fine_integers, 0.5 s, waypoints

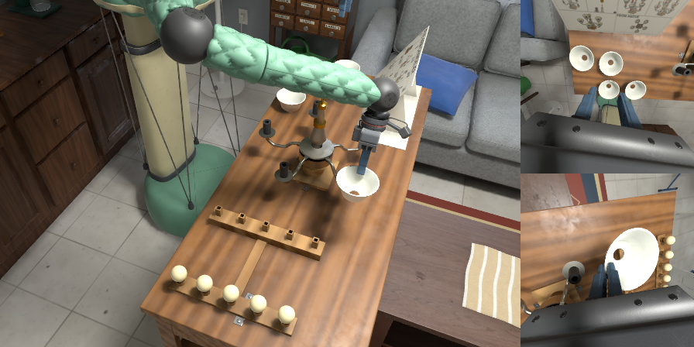R 918 -337 226, 7 -37 -93, 18 -91 38, 4. L 591 236 352, 0 0 -100, 0 -100 0, 38. Camera 1131 -1228 1101, -36 60 -72, 85 52 1
91840,-33668,22619,27416,2728,446,436,59135,23572,35238,31405,-8,-25,3824

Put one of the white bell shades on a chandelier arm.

87738,-24563,24226,27433,3135,258,0,59143,23682,35205,31399,-6,-26,3824
